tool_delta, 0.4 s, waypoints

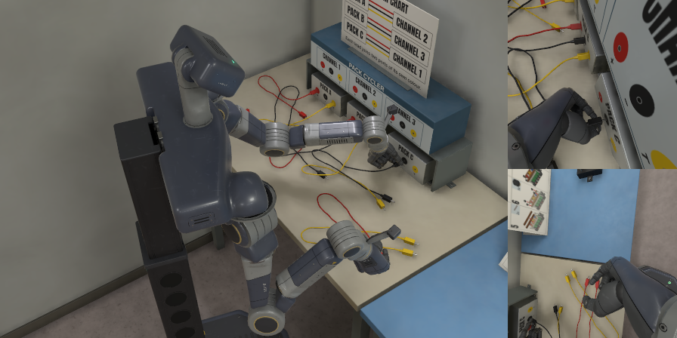R 250 1238 997, 30 43 85, 35 78 -52, 13, tips 16 27 124, 15 67 125, 7 43 74, -10 40 66, -22 39 59. L 376 1368 1444, 70 71 -8, 47 -54 -70, 3, tips 15 -33 124, 16 -58 125, 7 -45 62, -10 -43 56, -22 -42 51. Base. Camera 2266, -4 69 72, 100 6 0

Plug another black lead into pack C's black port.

R501500501500500500499t501501500i500501500m500500499r500500500l500500499 L501500501500500500497t503487496i502514495m500500501r500501500l500500500 B500500500
